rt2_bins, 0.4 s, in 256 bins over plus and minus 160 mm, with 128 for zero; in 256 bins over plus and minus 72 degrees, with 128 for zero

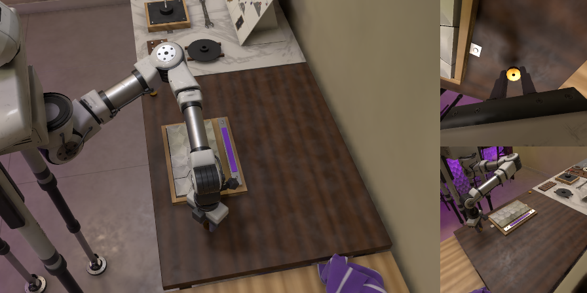R 572 -242 41, 0 1 -100, 52 -86 -1, 26. Base. Camera 413 -822 1154, 20 59 -78, 95 -31 0

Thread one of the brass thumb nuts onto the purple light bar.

0 128 128 134 128 128 128 252 128 128 128
